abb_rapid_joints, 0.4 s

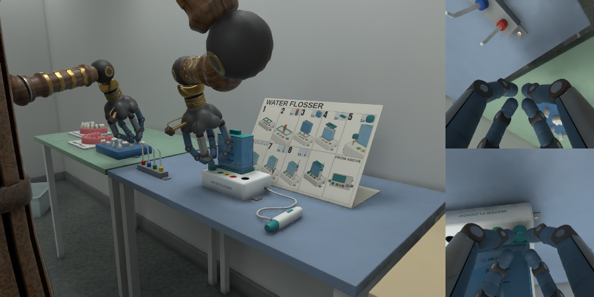R joints 61 40 -123 114 16 -83 31, 504 -87 97, 31 0 -95, 74 63 24, 30, tips 0 -24 178, 25 0 179, 0 25 178, -26 -2 179. L joints 13 -25 0 125 -1 -74 -10, 461 326 114, 43 10 -90, -90 -1 -43, 16, tips 0 18 178, 18 0 179, 0 -18 179, -18 0 179. Torso joints 583. Base. Camera -166 -859 365, 66 71 -23, 73 -68 -1
T_ROB_R: MoveAbsJ [61.4,40.1,-122.7,113.9,15.7,-82.8,30.6], vmax, fine, tool0;
T_ROB_R: g_MoveTo 29.7;
T_ROB_R: Set_thumb [0.0,-24.4,178.0];
T_ROB_R: Set_index [24.6,-0.1,178.9];
T_ROB_R: Set_middle [-0.2,25.0,178.3];
T_ROB_R: Set_ring [-25.8,-1.6,178.5];
T_ROB_L: MoveAbsJ [12.6,-24.8,-0.1,124.8,-0.5,-73.8,-10.4], vmax, fine, tool0;
T_ROB_L: g_MoveTo 15.8;
T_ROB_L: Set_thumb [0.0,17.6,178.4];
T_ROB_L: Set_index [17.9,0.4,178.7];
T_ROB_L: Set_middle [-0.2,-17.8,178.7];
T_ROB_L: Set_ring [-17.8,0.3,178.8];
Set_torso [583.3];
Set_base [0.0,0.0,0.0];

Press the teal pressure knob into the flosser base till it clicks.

T_ROB_R: MoveAbsJ [61.8,42.6,-129.8,116.0,4.4,-79.3,32.7], vmax, fine, tool0;
T_ROB_R: g_MoveTo 8.2;
T_ROB_R: Set_thumb [0.0,-13.9,179.0];
T_ROB_R: Set_index [16.1,-0.1,178.9];
T_ROB_R: Set_middle [-0.2,13.9,179.0];
T_ROB_R: Set_ring [-14.4,0.4,179.1];
T_ROB_L: g_MoveTo 16.5;
T_ROB_L: Set_thumb [0.0,18.0,178.6];
T_ROB_L: Set_index [18.5,0.4,178.9];
T_ROB_L: Set_middle [-0.2,-18.5,178.9];
T_ROB_L: Set_ring [-17.7,0.3,178.8];
Set_base [0.0,0.1,0.0];
